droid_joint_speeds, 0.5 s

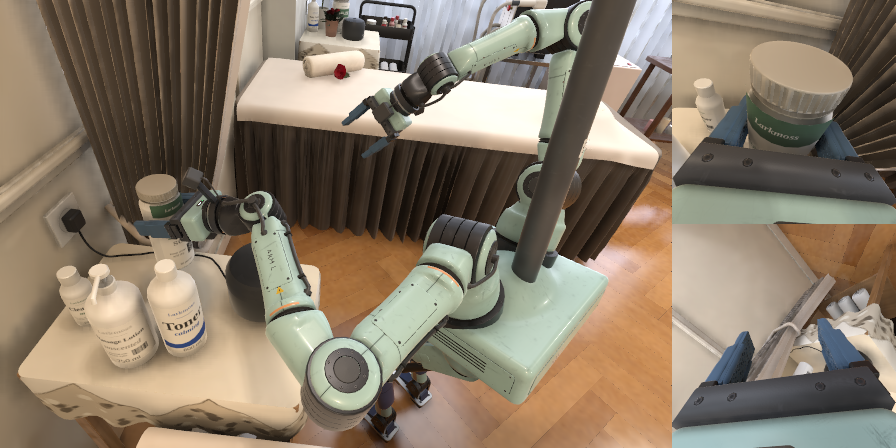R joints 6 9 58 123 116 -35 169, 297 77 230, 52 38 -77, -82 -5 -57, 80. L joints 104 76 112 126 -154 60 -110, 347 541 174, 80 54 -28, 56 -83 0, 73. Torso joints 245. Camera -259 677 648, 54 -54 -65, -65 -75 9

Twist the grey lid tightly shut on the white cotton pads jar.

[0.00, 0.00, 0.00, 0.01, -0.02, 0.01, 0.02, 0.15, -0.47, -0.10, -0.29, -0.39, -0.26, 0.64, 0.37, 0.32, 0.003]
